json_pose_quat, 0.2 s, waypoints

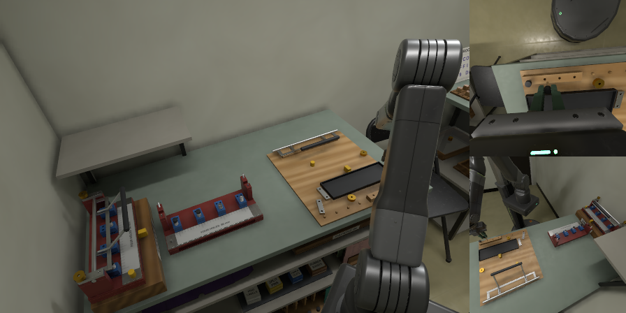R 112 -513 91, 0 0 -100, 59 81 0, 13. Base. Camera 107 386 851, 47 -62 -63, -84 -54 -10
{"arm": {"position": [0.112, -0.513, 0.091], "rotation": [0.002, 0.312, 0.950, 0.000], "gripper": 0.013}, "base": [0.000, 0.000, 0.000]}

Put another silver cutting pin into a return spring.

{"arm": {"position": [0.145, -0.486, 0.116], "rotation": [0.001, 0.312, 0.950, 0.001], "gripper": 0.000}}
